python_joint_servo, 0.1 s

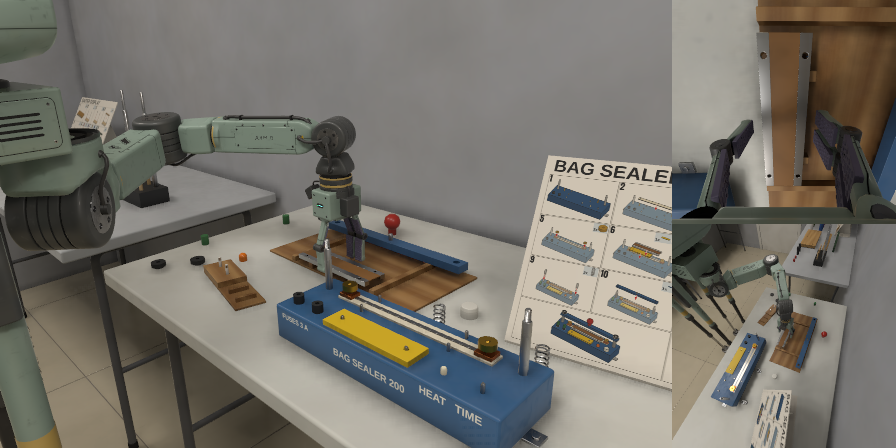R joints -47 95 88 110 -96 -90 29, 692 -66 37, 0 0 -100, 100 -3 0, 76. Torso joints 604. Base. Camera 17 -796 462, 64 69 -33, 73 -69 -4
arm.servo_j([-0.823, 1.665, 1.532, 1.913, -1.675, -1.572, 0.513])
arm.gripper.move(0.076)
torso.move(0.604)
base.move(0.000, 0.000, 0.000)

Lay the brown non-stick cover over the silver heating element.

arm.servo_j([-0.823, 1.666, 1.531, 1.912, -1.676, -1.574, 0.513])
arm.gripper.move(0.047)
